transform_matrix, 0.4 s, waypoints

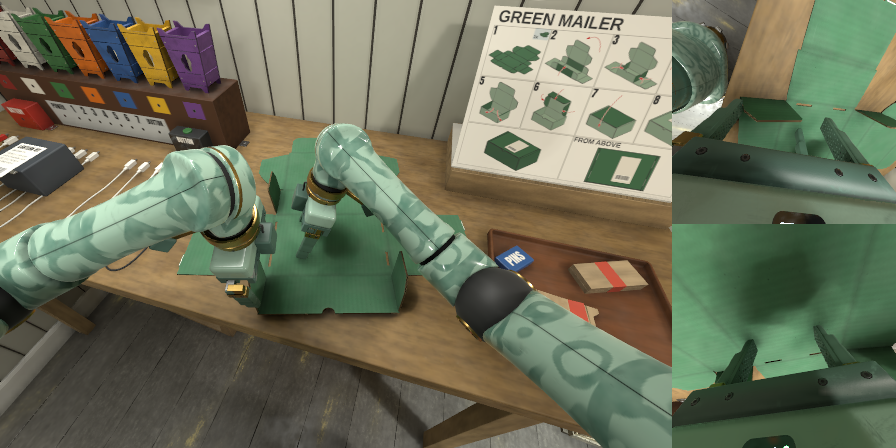R 527 62 17, 0 35 -94, -100 -1 0, 80. L 424 127 65, 20 0 -98, 98 0 20, 110. Base. Head 0 49. Camera 160 0 467, 66 0 -75, 0 -100 0
right matrix: 0.012 -1.000 -0.002 0.527 -0.937 -0.012 0.350 0.062 -0.350 -0.002 -0.937 0.017; gripper: 0.080
left matrix: 0.002 0.980 0.197 0.424 1.000 -0.003 0.001 0.127 0.002 0.197 -0.980 0.065; gripper: 0.110
base: 0.000 0.000 0.000
head: -0.002 0.851

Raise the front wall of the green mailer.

right matrix: 0.011 -1.000 0.001 0.528 -0.938 -0.010 0.347 0.062 -0.347 -0.004 -0.938 0.011
left matrix: 0.000 0.979 0.204 0.461 1.000 -0.001 0.001 0.126 0.001 0.204 -0.979 0.096
